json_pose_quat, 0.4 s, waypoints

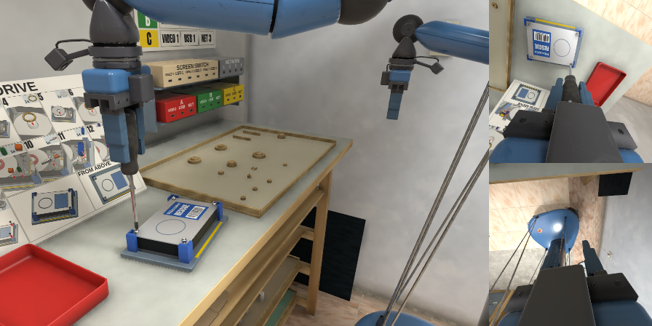R 222 -225 150, 1 0 -100, -5 -100 0, 45. L 633 425 188, 0 -1 -100, -5 100 -1, 30. Base. Camera 300 830 360, 31 -88 -36, -94 -34 2
{"right": {"position": [0.222, -0.225, 0.150], "rotation": [0.000, -1.000, 0.027, -0.004], "gripper": 0.045}, "left": {"position": [0.633, 0.425, 0.188], "rotation": [0.001, 0.024, -1.000, 0.003], "gripper": 0.030}, "base": [0.000, 0.000, 0.000]}

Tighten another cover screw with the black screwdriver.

{"left": {"position": [0.634, 0.425, 0.182], "rotation": [0.001, 0.057, -0.998, 0.001], "gripper": 0.000}}
